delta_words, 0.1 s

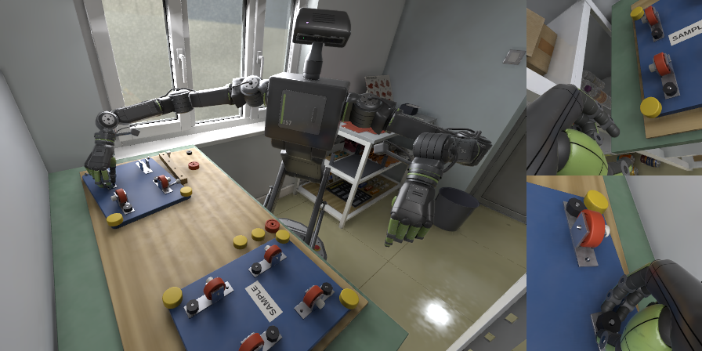R -520 520 728, 0 100 -1, 4 -1 -100, 16, tips 16 30 124, 24 61 125, 4 61 124, -10 40 61, -21 40 55. L 329 389 402, 0 100 0, 53 0 85, 14, tips 15 -26 124, 15 -67 125, 6 -43 74, -9 -40 66, -21 -39 59. Base. Camera 565, 4 52 85, 100 -8 0

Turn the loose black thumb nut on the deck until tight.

R up 1 near 1 cw 16 close 15t504537482i497483493m501484492r500500498l500500498 L right 0 open 1t499500500i500500500m500500500r500500500l500500501 B500500500
